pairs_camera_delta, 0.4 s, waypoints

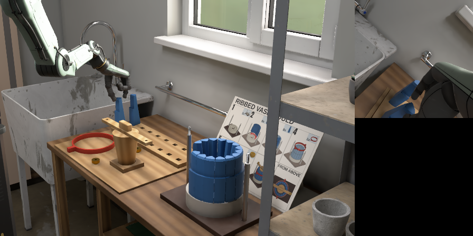R -258 -98 2056, 10 94 32, 77 -28 57, 20, tips 20 29 149, 20 83 150, 8 52 89, -13 48 80. Camera 814, 0 -94 -35

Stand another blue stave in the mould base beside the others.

position x=+0 y=+23 z=+8 rotation rx=+0.1 ry=+0.7 rz=-0.1 grip=-11 thumb thumb_x=+0 thumb_y=+7 thumb_z=+0 index index_x=+1 index_y=-8 index_z=+0 middle middle_x=+0 middle_y=+0 middle_z=+1 ring ring_x=+0 ring_y=+0 ring_z=-1
